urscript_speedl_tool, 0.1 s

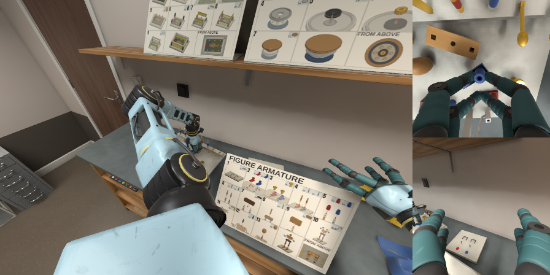R 428 317 261, -4 8 100, 100 0 4, 112, tips 19 -66 131, 19 66 131, -19 66 131, -19 -66 131. L -76 582 599, -1 100 0, 79 1 -62, 11, tips 19 11 130, 19 -16 131, -19 -5 130, -19 5 130. Base. Head 72 38. Camera 654, 0 62 78, 100 0 0

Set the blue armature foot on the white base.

speedl(in_tool([0.000, 0.000, 0.000, 0.00, 0.00, 0.00]), a=5) # right
rq_move(0) # right
set_thumb([0.000, 0.000, 0.000]) # right
set_index([0.000, 0.000, 0.000]) # right
set_middle([0.000, 0.000, 0.000]) # right
set_ring([0.000, 0.000, 0.000]) # right
speedl(in_tool([0.068, 0.210, -0.098, 0.01, 0.01, -0.61]), a=5) # left
rq_move(255) # left
set_thumb([0.000, 0.000, 0.000]) # left
set_index([0.000, 0.000, 0.000]) # left
set_middle([0.000, 0.000, 0.000]) # left
set_ring([0.000, 0.000, 0.000]) # left
set_base([0.000, 0.000, 0.00])
set_head([0.00, 0.00])
